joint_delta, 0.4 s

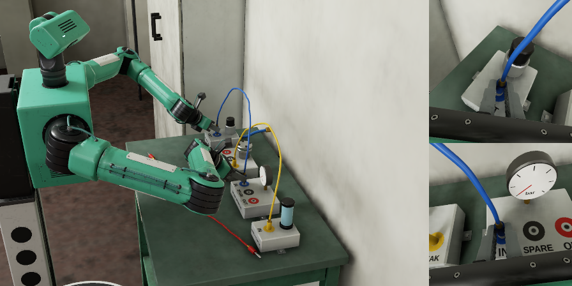R joints 76 29 -99 110 -160 76 93, 643 -59 82, 78 4 -62, 5 -100 0, 14. L joints 80 55 -103 114 -158 75 100, 645 333 82, 72 31 -62, 39 -92 0, 14. Torso joints 666. Base. Camera 151 -1611 1103, 21 85 -48, 97 -25 0

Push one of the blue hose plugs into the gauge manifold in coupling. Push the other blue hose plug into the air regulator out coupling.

R474493491469487475502486 L471486496469488478511486 T498 B500500500
